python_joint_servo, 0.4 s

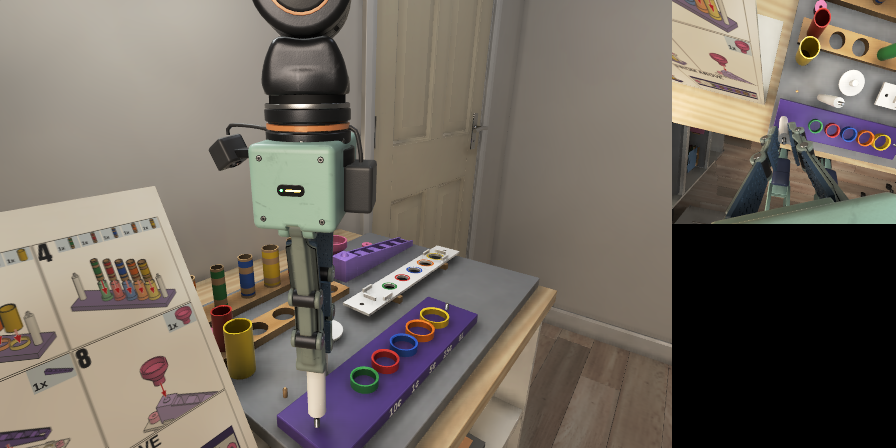R joints -8 23 26 115 -14 45 -168, 405 209 135, 1 -1 -100, 50 -86 1, 17. Torso joints 341. Base. Camera 193 414 345, 64 -70 -32, -74 -67 -1
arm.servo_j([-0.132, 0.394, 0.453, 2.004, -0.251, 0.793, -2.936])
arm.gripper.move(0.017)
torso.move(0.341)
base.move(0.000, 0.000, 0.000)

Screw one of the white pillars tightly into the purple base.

arm.servo_j([-0.133, 0.403, 0.451, 2.005, -0.256, 0.785, -2.935])
arm.gripper.move(0.013)
